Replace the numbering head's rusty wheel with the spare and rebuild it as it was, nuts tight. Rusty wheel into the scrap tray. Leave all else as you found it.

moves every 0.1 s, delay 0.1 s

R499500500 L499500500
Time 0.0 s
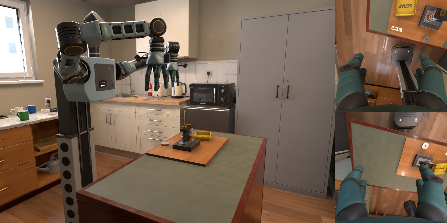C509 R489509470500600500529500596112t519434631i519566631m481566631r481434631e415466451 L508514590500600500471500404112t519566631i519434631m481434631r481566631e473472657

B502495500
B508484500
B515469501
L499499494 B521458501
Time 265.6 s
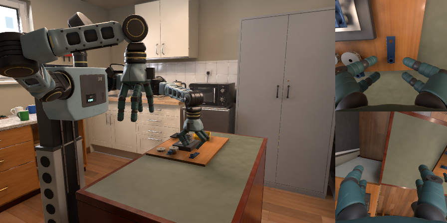C509 R477523403500600500528500596112t519434631i519566631m481566631r481434631e402484394 L527580486500600500584500446043t519527612i519469616m481471614r481529614e484514549

L499516501t500497499i500502497m500502498r500498498
L499518502i500502498m500503499r500498499
L499519502t500498499i500502499m500503499r500497499
L499518501t500493496i500511494m500512494r500488494
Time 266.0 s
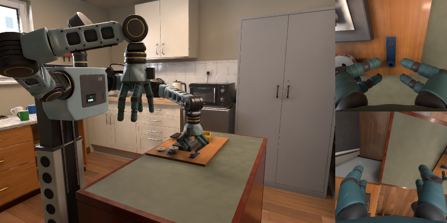C509 R477523403500600500528500596112t519434631i519566631m481566631r481434631e402484394 L527585486499600500584501446033t519524609i519475610m481475610r481525610e483517548

L499516501t500497499i500504498m500504498r500496498
L499513501t500501501i500499500m500499500r500501500
L499509502i500496502
L499506501
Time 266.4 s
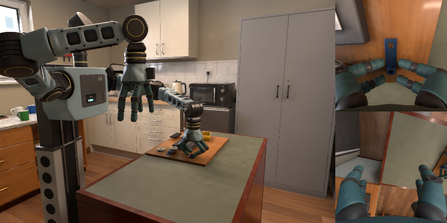C509 R477523403500600500528500596112t519434631i519566631m481566631r481434631e402484394 L527591486499600500584501446024t519520608i519480607m481481607r481519607e482520547

hold
L498501501
hold
Lt500501500
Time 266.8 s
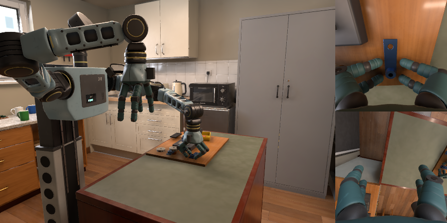C509 R477523403500600500528500596112t519434631i519566631m481566631r481434631e402484394 L527593486500600500584500446029t519523609i519477609m481477609r481523609e482521546

L499500502
hold
Lt500495500i500505500m500505500r500495500
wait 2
Lt500495500i500505500m500505500r500495500
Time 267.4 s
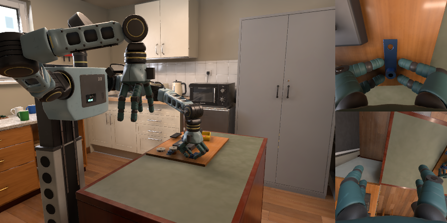C509 R477523403500600500528500596112t519434631i519566631m481566631r481434631e402484394 L527593486500600500584500446022t519519609i519481609m481481609r481519609e482521546

Lt500495500i500505500m500505500r500495500
hold
Lt500499500i500499500r500500501
Lt500499499i500503498m500503498r500497498
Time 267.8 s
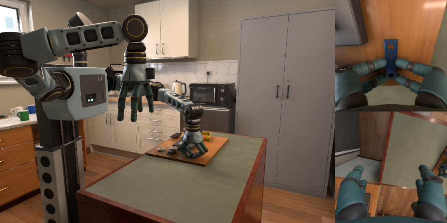C509 R477523403500600500528500596112t519434631i519566631m481566631r481434631e402484394 L527593486500600500584500446014t519515609i519485609m481485609r481515609e482521546

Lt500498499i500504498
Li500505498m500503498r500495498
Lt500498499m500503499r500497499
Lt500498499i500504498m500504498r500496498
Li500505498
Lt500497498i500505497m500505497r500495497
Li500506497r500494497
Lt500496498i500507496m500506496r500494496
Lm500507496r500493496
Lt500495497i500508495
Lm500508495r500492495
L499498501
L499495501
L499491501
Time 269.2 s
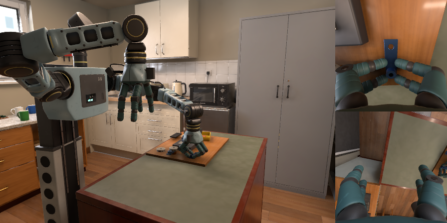C509 R477523403500600500528500596112t519434631i519566631m481566631r481434631e402484394 L527593486500600500584500446012t519514608i519486608m481486608r481514608e482521546

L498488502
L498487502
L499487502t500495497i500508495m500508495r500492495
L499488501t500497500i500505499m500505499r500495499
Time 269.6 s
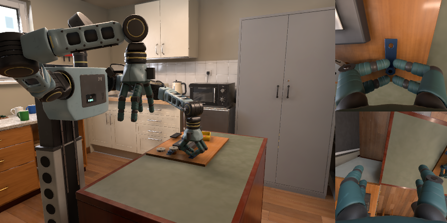C509 R477523403500600500528500596112t519434631i519566631m481566631r481434631e402484394 L527590486500600500584500446002t519510606i519492605m481492605r481509605e483519547

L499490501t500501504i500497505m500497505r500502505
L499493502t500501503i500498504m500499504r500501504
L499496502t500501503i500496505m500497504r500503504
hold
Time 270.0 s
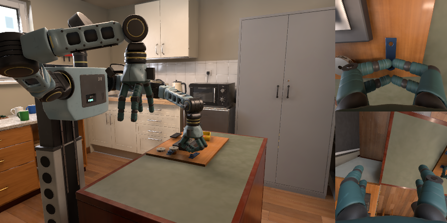C509 R477523403500600500528500596112t519434631i519566631m481566631r481434631e402484394 L527586486500600500584500446000t519509608i519493607m481492607r481508607e483517548

Li500498502
Lt500510500i500490500m500490500r500510500
L499500502t500514500i500486500m500486500r500514500
hold
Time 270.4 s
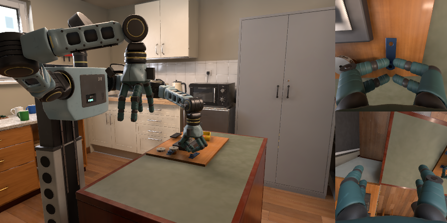C509 R477523403500600500528500596112t519434631i519566631m481566631r481434631e402484394 L527586486500600500584500446010t519514609i519487609m481487609r481513609e483517548

L499501502
L498502502
L498502502500501500500
L498502502
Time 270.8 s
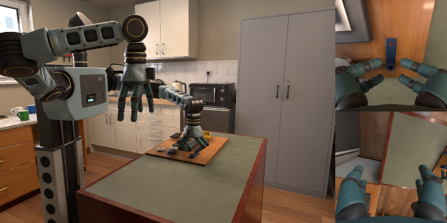C509 R477523403500600500528500596112t519434631i519566631m481566631r481434631e402484394 L527587486500600500584500446030t519523609i519477609m481477609r481523609e483518548

L498502502
L498504502
L499507502
L499511502
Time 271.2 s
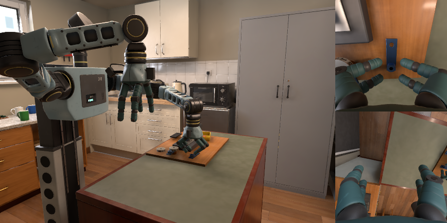C509 R477523403500600500528500596112t519434631i519566631m481566631r481434631e402484394 L527588487500600500584500445030t519523609i519477609m481477609r481523609e483518548

L499512501
L499511501
L499508501
L499506502
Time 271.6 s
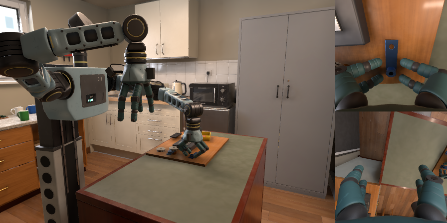C509 R477523403500600500528500596112t519434631i519566631m481566631r481434631e402484394 L527592486499600500584501445030t519523609i519477609m481477609r481523609e482520547

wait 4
L499501502
hold
hold
Lt500495500i500505500m500505500r500495500
hold
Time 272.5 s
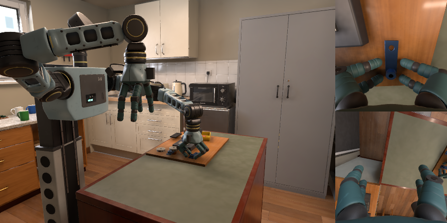C509 R477523403500600500528500596112t519434631i519566631m481566631r481434631e402484394 L527593486500600500584500445030t519523609i519477609m481477609r481523609e482521547

hold
Lt500495500i500505500m500505500r500495500
L498501501t500495500i500505500m500505500r500495500
hold
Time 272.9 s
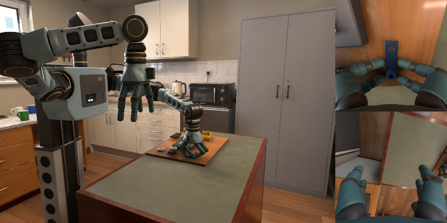C509 R477523403500600500528500596112t519434631i519566631m481566631r481434631e402484394 L527593487500600500584500445021t519518609i519481609m481482609r481518609e482521547

Lt500499500i500505500r500496500
Li500501500m500501500r500499500
Lt500498499i500503498m500503498r500497498
Lt500497498m500504497
hold
Lt500498499m500503499
Lt500498500i500503499m500503499r500497499
Lm500504499r500496499
Lt500497499i500504498m500505498r500496498
hold
Li500505497m500505497r500495497
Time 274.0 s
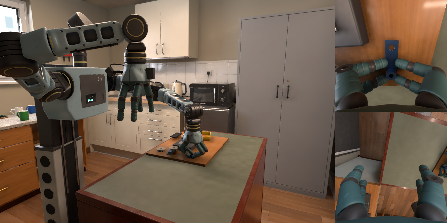C509 R477523403500600500528500596112t519434631i519566631m481566631r481434631e402484394 L527593486500600500584500445012t519514608i519486608m481486608r481514608e482521547

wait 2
L499500502
L499498502
L499495502
L499492502
L498490501
L498490501
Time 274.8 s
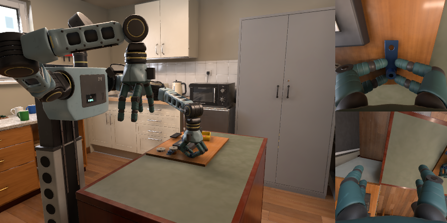C509 R477523403500600500528500596112t519434631i519566631m481566631r481434631e402484394 L527592487500600500584501445012t519514608i519486608m481486608r481514608e482520547

hold
hold
L499498502
hold
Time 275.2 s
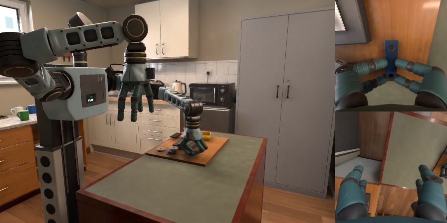C509 R477523403500600500528500596112t519434631i519566631m481566631r481434631e402484394 L527590486500600500584501445012t519514608i519486608m481486608r481514608e483519548

hold
hold
L499491501
L499482501
L499465501
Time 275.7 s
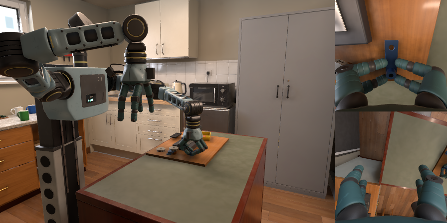C509 R477523403500600500528500596112t519434631i519566631m481566631r481434631e402484394 L527588487500600500584500445012t519514608i519486608m481486608r481514608e483518548

L498453503
L498444509
L496444517
L494453531500498500500
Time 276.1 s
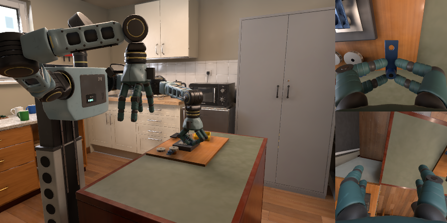C509 R477523403500600500528500596112t519434631i519566631m481566631r481434631e402484394 L527576487500600500584500445012t519514608i519486608m481486608r481514608e485512551

L491466543500497500500
L490479553500496501500
L489488557500496501500
L489495555
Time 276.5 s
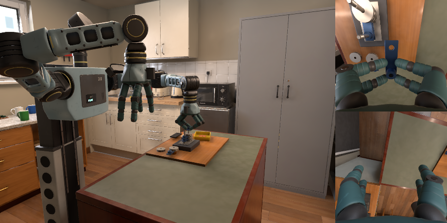C509 R477523403500600500528500596112t519434631i519566631m481566631r481434631e402484394 L525562499501600500585499447012t519514608i519486608m481486608r481514608e488506567

L489501549500497501500
L491507536
L494511523501498501500
L497510511
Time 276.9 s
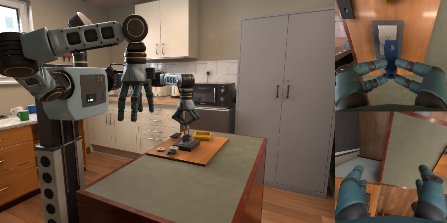C509 R477523403500600500528500596112t519434631i519566631m481566631r481434631e402484394 L521562515500600499587499450012t519514608i519486608m481486608r481514608e486505584

L499506505
hold
hold
hold
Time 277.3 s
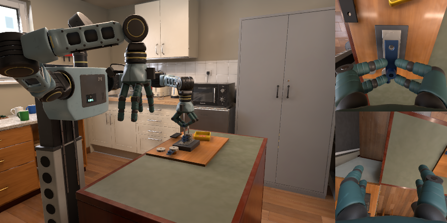C509 R477523403500600500528500596112t519434631i519566631m481566631r481434631e402484394 L521564518500600500587500451012t519514608i519486608m481486608r481514608e486506586

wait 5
L499499500
hold
hold
hold
L500501501
Lt500496497i500504498
L499503501
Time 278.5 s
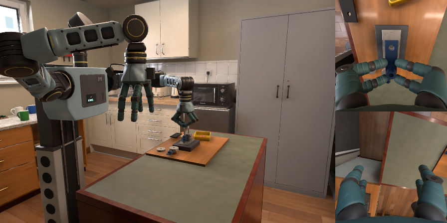C509 R477523403500600500528500596112t519434631i519566631m481566631r481434631e402484394 L521564518500600500587500451012t519514608i519486608m481486608r481514608e486506586

L499505501
L499507501
L499509501
L499510501
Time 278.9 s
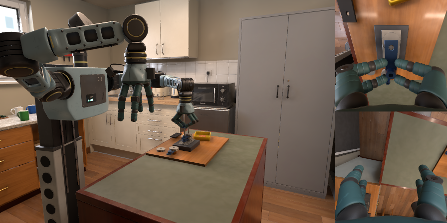C509 R477523403500600500528500596112t519434631i519566631m481566631r481434631e402484394 L521567518500600500587500451012t519514608i519486608m481486608r481514608e486507586

L499510501
L499507501
hold
hold
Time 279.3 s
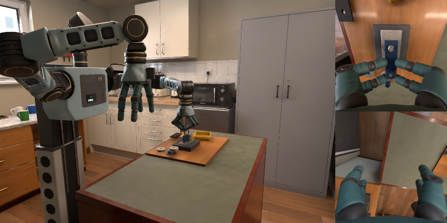C509 R477523403500600500528500596112t519434631i519566631m481566631r481434631e402484394 L521570518500600500587501451012t519514608i519486608m481486608r481514608e486509586

hold
L499508501
L499516501
L499519501
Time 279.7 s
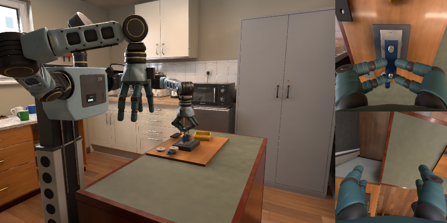C509 R477523403500600500528500596112t519434631i519566631m481566631r481434631e402484394 L521571518500600500587500451012t519514608i519486608m481486608r481514608e486509586

L499515501
L499508501
hold
hold
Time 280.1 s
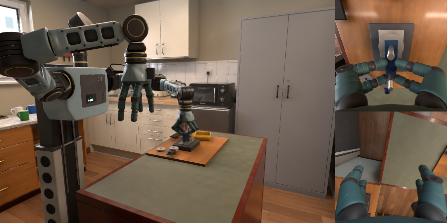C509 R477523403500600500528500596112t519434631i519566631m481566631r481434631e402484394 L521576518500600500587501451012t519514608i519486608m481486608r481514608e486511585

Lt500498499i500504498r500497499
L499498501t500499499i500501499m500502499r500499499
L499492501t500501500i500499500m500499500r500501500
L499485500t500503500i500496500m500496500r500503500
L499477500t500506500i500494500m500494500r500506500
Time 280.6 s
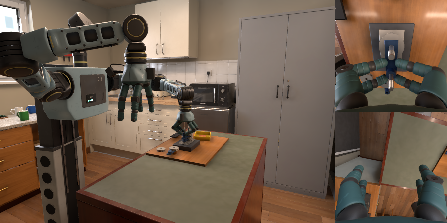C509 R477523403500600500528500596112t519434631i519566631m481566631r481434631e402484394 L521576518500600500587501451012t519514608i519486608m481486608r481514608e486511585

L499472501t500511502i500489502m500489502r500511502
L499469501
L499469501r500507502
L499472501
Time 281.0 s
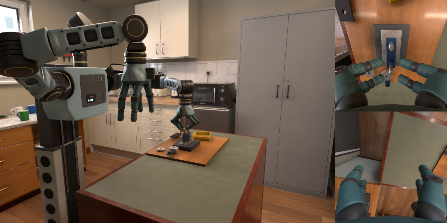C509 R477523403500600500528500596112t519434631i519566631m481566631r481434631e402484394 L521567518500600500587500451030t519523609i519477609m481477609r481522609e486508586

L499477501
L500484501
hold
hold
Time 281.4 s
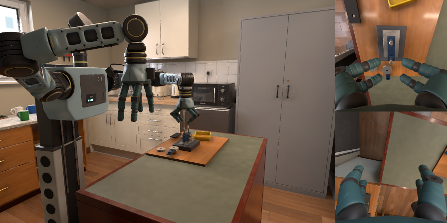C509 R477523403500600500528500596112t519434631i519566631m481566631r481434631e402484394 L521559518500600500587500451035t519525610i519474610m481475610r481525610e486504586

hold
hold
Lt500502503i500498503m500498503r500502503
Lt500511512i500489512m500489512r500511512
Lt500524520i500475520m500475520r500525520
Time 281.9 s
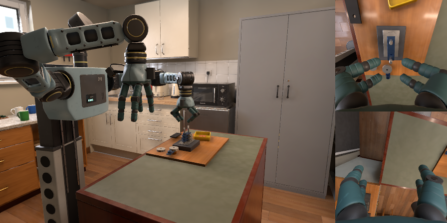C509 R477523403500600500528500596112t519434631i519566631m481566631r481434631e402484394 L521558518500600500587500451037t519526611i519473611m481474611r481526611e486504586

Lt500532518i500466518m500466518r500534518
Lt500530510i500470511m500470511r500530511
Li500480503m500480503r500520503
hold
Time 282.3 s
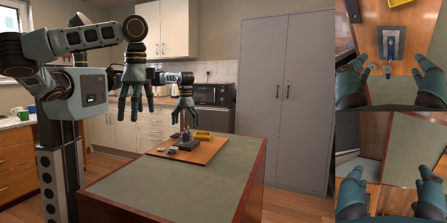C509 R477523403500600500528500596112t519434631i519566631m481566631r481434631e402484394 L521558518500600500587500451105t519561631i519440631m481440631r481560631e486504586

hold
hold
L498488501t500488500i500513500m500513500r500487500
L495478500i500513500m500513500
L483478496t500489500i500512500m500512500r500488500
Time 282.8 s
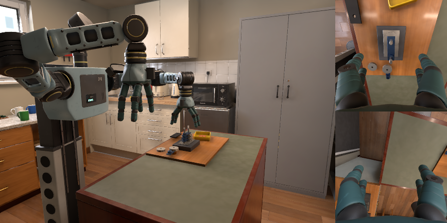C509 R477523403500600500528500596112t519434631i519566631m481566631r481434631e402484394 L521558518500600500587500451112t519564632i519436631m481436631r481564631e486504586

L469489492t500490500i500511500m500511500r500489500e499492502
L456509487t500489500i500512500m500512500r500488500
L449527485t500489500i500512500m500512500r500488500
L446540485t500490500i500511500m500511500r500489500
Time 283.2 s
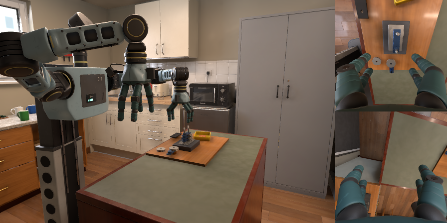C509 R477523403500600500528500596112t519434631i519566631m481566631r481434631e402484394 L513553515500600500587500451081t519548632i519451631m481451631r481549631e485501587

L448546485t500489500i500511500m500511500r500489500
L455551488t500494500i500506500m500506500r500495500
L464553491t500497499i500506499m500506499r500494499
L477549495t500496500i500504500m500504500r500496500
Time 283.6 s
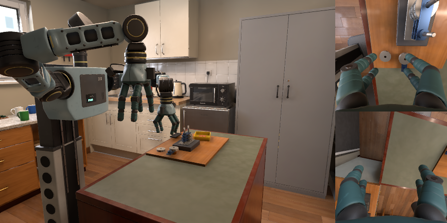C509 R477523403500600500528500596112t519434631i519566631m481566631r481434631e402484394 L496568510500600501587500451057t519536632i519463631m481463631r481537631e486507586

L488540498t500497499i500504499m500504499r500496499
L496525500t500493499i500509499m500509499r500491499
L498513501t500498500i500503500m500503500r500497500
Li500500501m500500501r500500501
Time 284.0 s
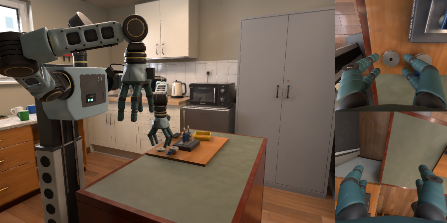C509 R477523403500600500528500596112t519434631i519566631m481566631r481434631e402484394 L490583509500600501587501451048t519532631i519468631m481468631r481532631e486514584

Li500497501m500497501r500503501
Lt500501500
Li500499500r500501500
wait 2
L500504501t500495500i500505500m500505500r500495500
L500509501
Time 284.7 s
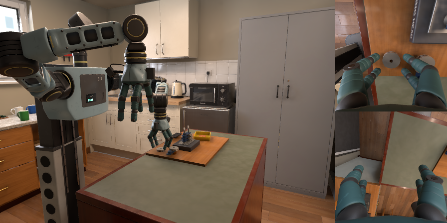C509 R477523403500600500528500596112t519434631i519566631m481566631r481434631e402484394 L490584509500600500587500451048t519532631i519468631m481468631r481532631e486514584

L500512501t500495500i500505500m500505500r500495500
L500510501t500495500i500506500m500506500r500495500
L500506501t500495500i500506500m500506500r500494500
Lt500495500i500506500m500506500
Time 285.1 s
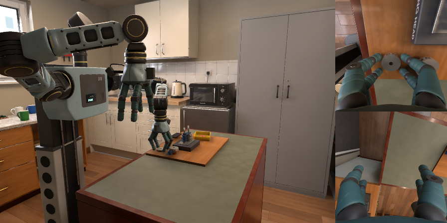C509 R477523403500600500528500596112t519434631i519566631m481566631r481434631e402484394 L491587509500600500587501451036t519526631i519474631m481474631r481526631e486516583

L499501501t500495500i500506500m500506500r500494500
Lt500495500i500506500m500506500
Lt500495500i500501500m500506500r500494500
Lt500499500m500501499r500493499
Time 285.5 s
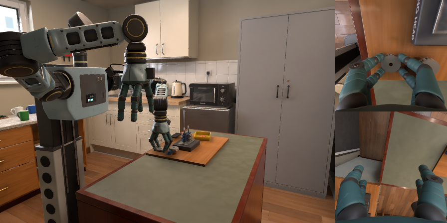C509 R477523403500600500528500596112t519434631i519566631m481566631r481434631e402484394 L491587509500600500587500451026t519521631i519479632m481479632r481525632e486516583

Lt500501499r500493499
Lr500493499
hold
L498500502
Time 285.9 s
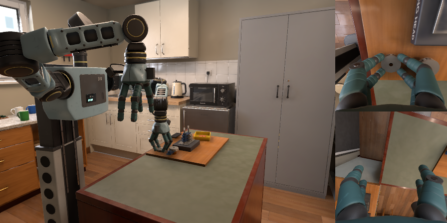C509 R477523403500600500528500596112t519434631i519566631m481566631r481434631e402484394 L491587509500600500587500451026t519521631i519478632m481479631r481521632e486516583

L498494502t500501501r500494500
L499484502i500503499r500497499
L505465504500499500500t500497499i500508497m500506498r500493497
L512450508500497500500t500492498i500514496m500512497r500489496
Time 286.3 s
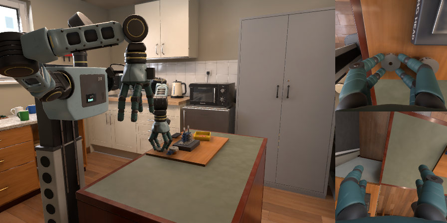C509 R477523403500600500528500596112t519434631i519566631m481566631r481434631e402484394 L491586509500600500587500451027t519522631i519479631m481480631r481517632e486515584

L524444514500494500500t500491497i500514495m500514496r500488495e499473512
L535447520500490500500t500498501i500501502m500501502r500499502
L544453524500488500500t500499502i500499503m500500503r500501503
L549458527500486500500t500500502i500498503m500499503r500502503
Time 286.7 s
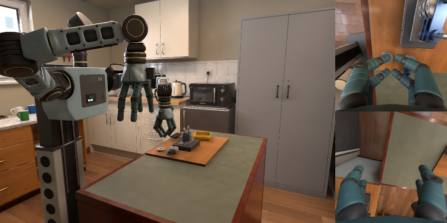C509 R477523403500600500528500596112t519434631i519566631m481566631r481434631e402484394 L497569512500600500590500457007t519514629i519491628m481491628r481507628e485508588

L552461528500486500500t500497501i500502501m500503501r500498501
L552465528500486500500t500495500i500504500m500505500r500496500
L548478527500487500500t500495500i500504500m500505500r500496500
L541495523501489500500t500495500i500504500m500505500r500496500
